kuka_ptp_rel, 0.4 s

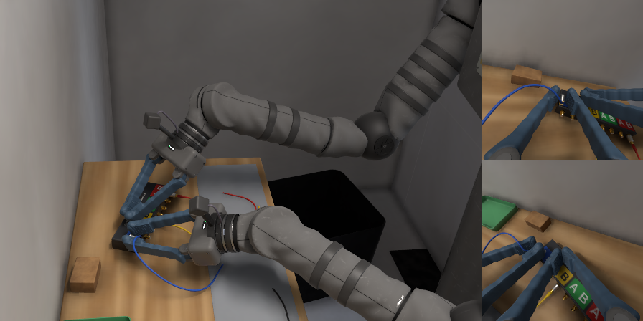R joints 27 -11 -5 81 40 -78 168, 695 -1 42, 58 49 -65, 64 -76 1, 0. L joints 18 13 -37 90 149 37 49, 681 59 42, 93 -24 -28, -17 -96 23, 13. Camera 551 819 721, -5 -83 -56, -100 2 6

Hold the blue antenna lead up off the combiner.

L: PTP_REL {A1 -3.28, A2 -3.70, A3 5.07, A4 -2.15, A5 -6.31, A6 -9.04, A7 4.93}
